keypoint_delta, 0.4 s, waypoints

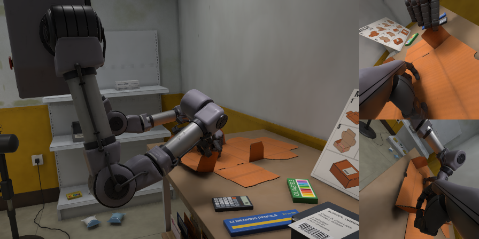R 75 322 927, 33 94 5, -15 0 99, 0, tips 15 37 108, 21 51 109, 5 44 68, -11 40 60, -27 37 54. L 102 384 1093, 1 100 -1, -69 2 72, 37, tips 15 -10 110, 24 -79 112, 5 -44 75, -11 -40 66, -27 -37 60. Base. Camera 387, -1 21 98, 100 5 0

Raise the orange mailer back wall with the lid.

R538496521500500498501500499t502511495i499489492m500500496r500501497l500501497 L497513497490500509503501495t499505500i501488504m500499500r500500500l500500500 B500500500
